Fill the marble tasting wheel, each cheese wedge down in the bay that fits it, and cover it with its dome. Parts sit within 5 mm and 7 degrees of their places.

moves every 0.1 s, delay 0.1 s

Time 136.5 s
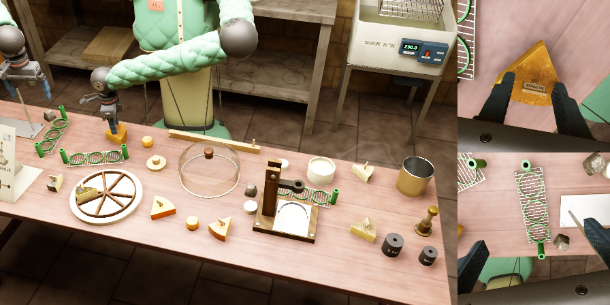C543 R337718550500600500400500507110e274606645 L401760556500600500492500600044e515654538

hold
L501499501
L501499501500501500497
hold
L501499501500500500497
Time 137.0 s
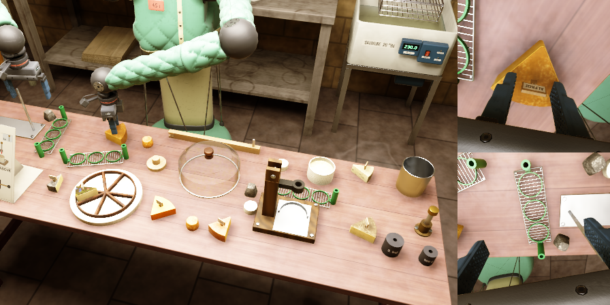C543 R337718550500600500400500507110e274606645 L401760556500600500493500600041e515654538

hold
L501498501500500500497
hold
L501498501500500500497
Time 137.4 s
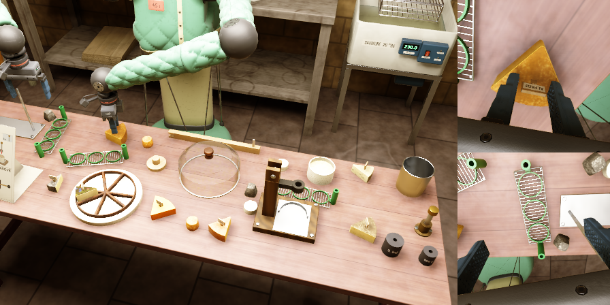C543 R337718550500600500400500507110e274606645 L401760556500600500493500600034e515654538

L501499501
L501499500500500500497
hold
L501499501499500500497
